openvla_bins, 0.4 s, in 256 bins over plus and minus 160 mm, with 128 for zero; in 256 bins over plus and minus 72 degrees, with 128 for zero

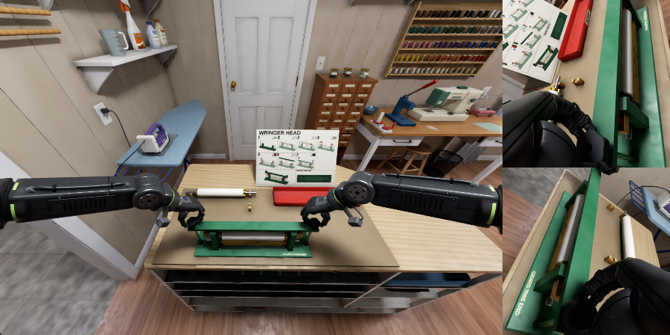R 213 184 560, 15 79 60, -91 -12 39, 30, tips 14 19 104, 20 62 105, 5 61 105, -8 35 48, -18 35 43. L -198 181 563, -12 82 56, -77 28 -58, 29, tips 14 -18 104, 21 -60 105, 5 -61 105, -8 -35 47, -18 -35 43. Base. Camera 669, 0 -76 -65

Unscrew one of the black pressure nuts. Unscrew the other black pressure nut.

128 128 128 127 64 74 46 127 128 128 128 127 128 128 128 128 128 128 128 128 128 128 128 128 128 128 65 75 47 128 128 128 128 128 128 128 128 128 128 128 128 128 128 128 128 128 128
